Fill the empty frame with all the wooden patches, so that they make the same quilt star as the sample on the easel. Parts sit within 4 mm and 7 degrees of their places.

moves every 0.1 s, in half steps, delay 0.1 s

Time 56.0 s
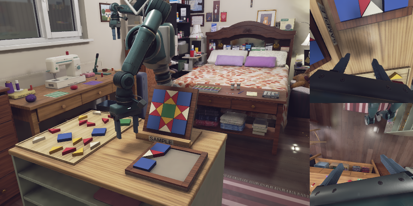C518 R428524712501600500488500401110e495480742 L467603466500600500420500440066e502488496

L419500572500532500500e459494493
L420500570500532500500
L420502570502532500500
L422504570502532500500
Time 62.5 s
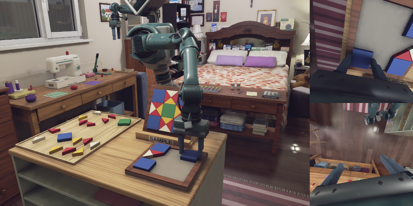C518 R428524712501600500488500401110e495480742 L527610436500600500411500546056e529517501

L502502500500500500510
L502502500500500500506
hold
hold
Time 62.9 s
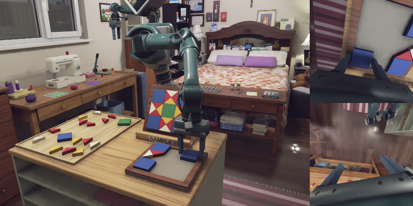C518 R428524712501600500488500401110e495480742 L527610436500600500411500546062e529517501

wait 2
L491482503
L481466505500502500475
L455464513
L430474521500504500500e493458503
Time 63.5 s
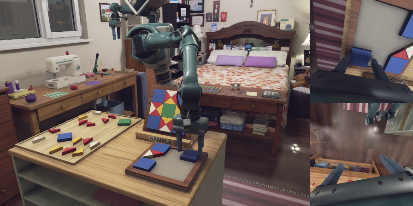C518 R428524711501600500488500401110e495480742 L525607436500600500411500546062e529514501

L406486527e486462498
L394494529500504500500
L387498532502504500500
L389500532502504500500
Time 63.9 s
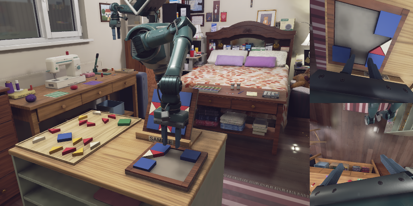C518 R428524712501600500488500401110e495480742 L507603441500600500412501548037e526505501

L389500532500504500500
L389500532500504502500
L389500532500504502500e455492480
L389500532500504500500e453498480
